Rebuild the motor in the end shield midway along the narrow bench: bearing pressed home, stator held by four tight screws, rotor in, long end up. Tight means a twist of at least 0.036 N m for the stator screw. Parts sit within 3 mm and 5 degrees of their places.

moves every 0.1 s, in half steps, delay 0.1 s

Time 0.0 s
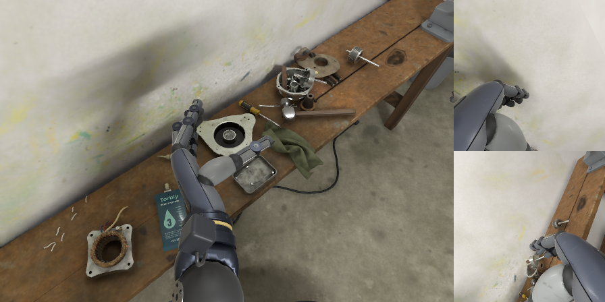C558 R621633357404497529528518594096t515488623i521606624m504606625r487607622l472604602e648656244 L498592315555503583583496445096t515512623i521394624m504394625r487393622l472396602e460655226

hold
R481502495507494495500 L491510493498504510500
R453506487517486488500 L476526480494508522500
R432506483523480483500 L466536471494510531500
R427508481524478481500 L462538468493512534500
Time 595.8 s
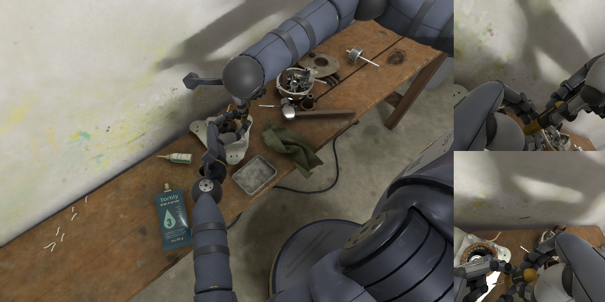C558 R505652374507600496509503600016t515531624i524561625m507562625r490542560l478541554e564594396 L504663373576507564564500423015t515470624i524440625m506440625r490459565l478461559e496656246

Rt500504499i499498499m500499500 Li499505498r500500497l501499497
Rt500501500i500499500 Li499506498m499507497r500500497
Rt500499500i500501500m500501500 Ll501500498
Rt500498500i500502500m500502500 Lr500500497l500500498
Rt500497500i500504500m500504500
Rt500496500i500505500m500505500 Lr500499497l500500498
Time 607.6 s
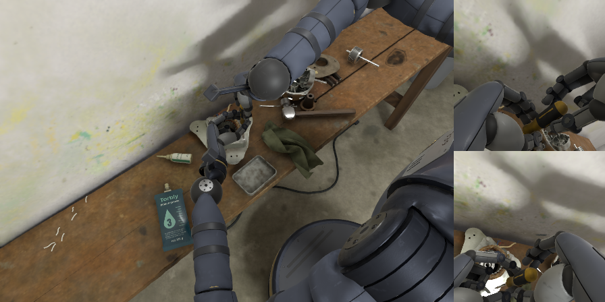C558 R505653373500600500461500592033t515522625i523570625m506571625r490541564l479539559e573590405 L504663373576507564564500423014t515469625i524440625m506440625r490458556l478458551e496657246

R504498500500400500500
R503500501500398500500
R503500501498398501500e580498549
R503500503498402501500r500500501
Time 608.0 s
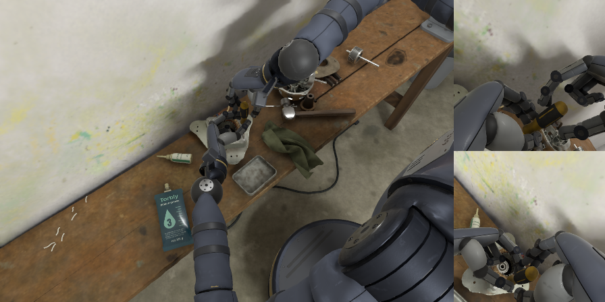C558 R506653373501600500409501541033t515522625i523570625m506571625r490541565l479539560e588589416 L504663373576507564564500423014t515469625i524440625m506440625r490458556l478458551e496656246

R502498506499408503500
R500500504498414501500
R499498503498422501500e524494509
R497498503499428503500
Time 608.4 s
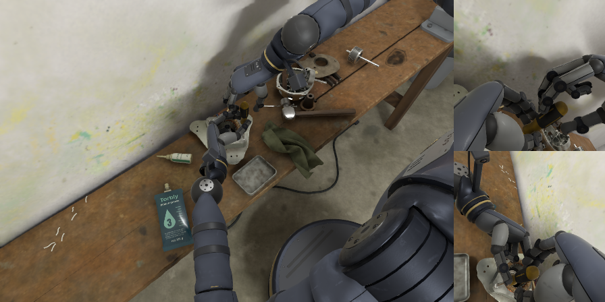C558 R506653374501600500402501478033t515522625i523570625m506571625r490541566l479539560e597588420 L504663373576507564564500423014t515469625i524440625m506440625r490458556l478458551e496656245

R498498505499430503500
R497500503498428501500e493556499
R496500502500428500500e481582491
R498502501500418500500e465588478
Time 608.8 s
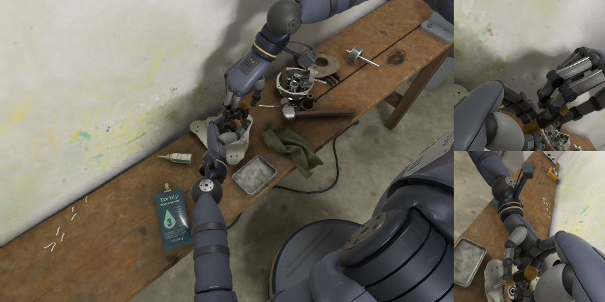C558 R505652374500600500426500433033t515522625i523570625m506571625r490541566l479539560e596599420 L504663373576507564564500423014t514469625i524440625m506440625r490458556l478458551e495657245

R499500503500406500500
R498500501500400500500
R496500500502400499500
R497500497502428499500
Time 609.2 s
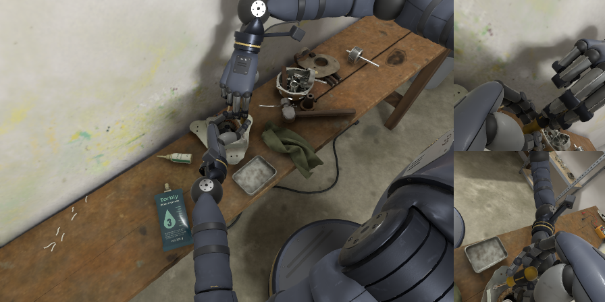C558 R505653375500600499488499401033t515522625i523571625m506571625r490541566l479539560e582607411 L504663373576507564564500423014t514469625i524440625m506440625r490458556l478458551e496656246

R498498494502468499500 Lt500488496i499504499r500499500l500500499
R501500497
R502500499
hold
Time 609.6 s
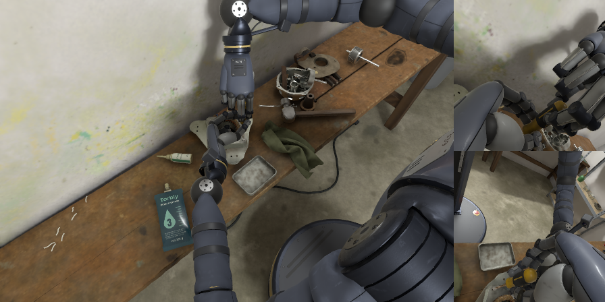C558 R505652374500600500502500400033t515522625i523571625m506571625r490541566l479539560e578607408 L504663373576507564564500423014t514469624i523440625m506440625r490457556l478458551e496656246

hold
Rt500506500i500496500m500495500
hold
Rt500506500i500495500m500495500
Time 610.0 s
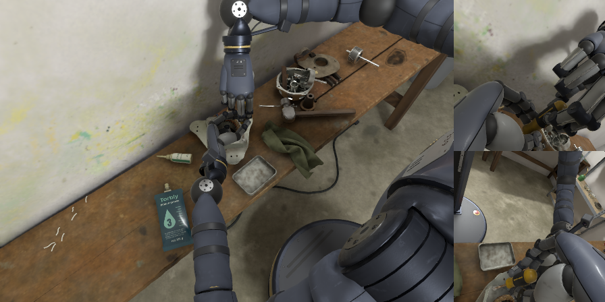C558 R505652374500600500502500400026t515527625i523568625m506567625r490541566l479539560e578607408 L504663373576507564564500423014t514469624i523440625m506440625r490457556l478458551e496656246

Rt500505500i500495500m500495500
Rt500505500i500495500m500495500
Rt500500499i500495500m500495500
Ri500495500m500494500
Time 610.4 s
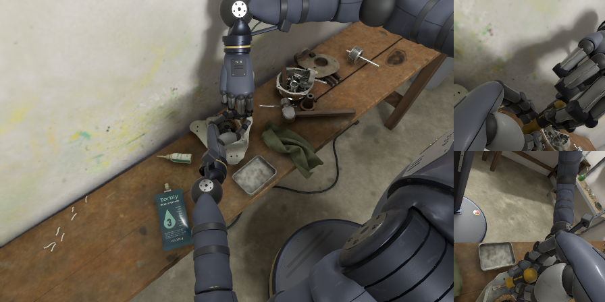C558 R505652374500600500502500400018t515529625i523562625m506562626r490541566l479539560e578607408 L504663373576507564564500423014t514469624i523440625m506440625r490457556l478458551e496656245

Ri500495500m500499499
Rt500501500i500499500m500498499
Rt500507499i500499499m500498499r500500499
Rt501511498i500498499m500495499r500500497l500500497
Rt500510498l501500497
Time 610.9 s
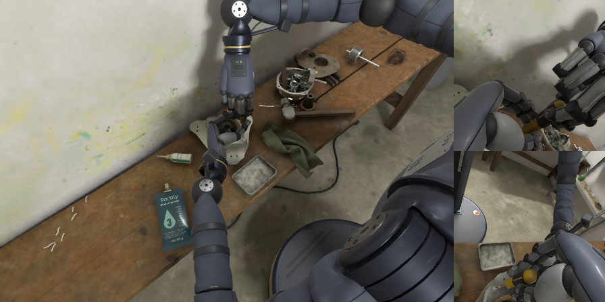C558 R505652374500600500502500400016t515529624i524560625m507561626r490541565l479539559e578607408 L504663373576507564564500423014t514469624i523440625m506440625r490457556l478458551e496656246

Ri499496499m499495498r500500497
Rr500500497l501501498 Lt500492498i500503499m500505498
Rl500500498 Lt500498500i500501500m500501500
Rm500495498r500500497l500500498 Lt500501500i500499500m500499500
Rr500500497l500500498 Lt500502500i500497500m500498500
Lt500503500i500496500m500496500
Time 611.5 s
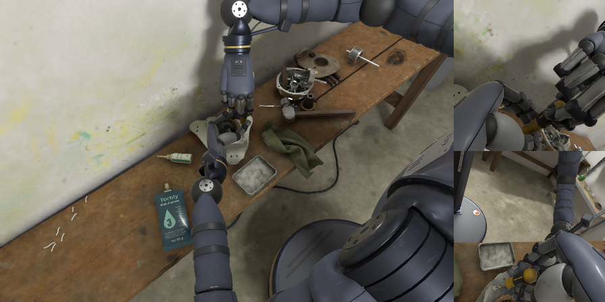C558 R505652374500600500502500400015t515530624i524560625m506560626r491540560l479540555e578607408 L504663373576507564564500423017t515471624i524439626m506439626r490457556l478458551e496656245

Rr499501498l500501498 Lt500505500i500493500m500493500r500500501l500500501
Lr500503503l500501503
Lt500502500r500503504l501503504
Rt501508498r500501498l500501499 Lr500502506l501501504
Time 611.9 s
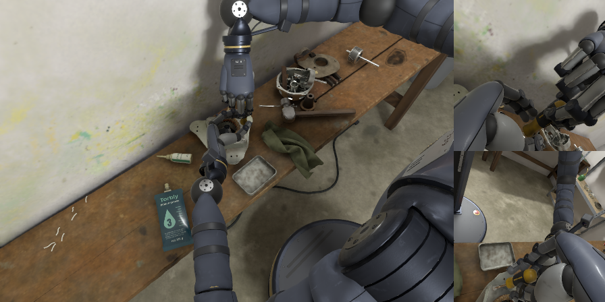C558 R505652374500600500502500400015t515530624i524560625m506560626r490541558l479541553e578607408 L504663373576507564564500423028t514475624i524432625m506432626r490459558l478459552e496656246

hold
Lr500500503l500500502
Lt501500500r500500502l500500502
Lr500500502
